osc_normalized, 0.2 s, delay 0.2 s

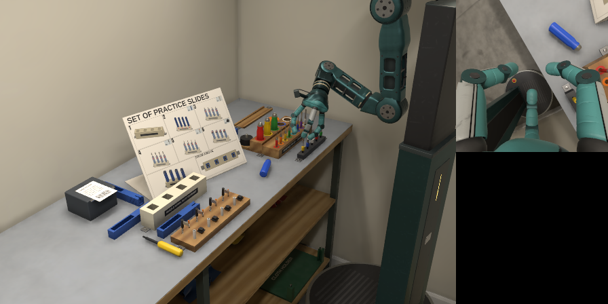R 250 192 162, 6 49 -87, 60 -72 -36, 48, tips 0 -32 152, 28 16 152, -28 16 152. Base. Camera -657 1531 922, 61 -64 -46, -73 -68 -2

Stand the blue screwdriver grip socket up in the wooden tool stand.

[0.004, -0.002, -0.001, -0.001, 0.000, -0.007, 0.34, 0.000, 0.000, 0.000, 0.000, 0.000, 0.000, 0.000, 0.000, 0.000, 0.000, 0.000, 0.074]
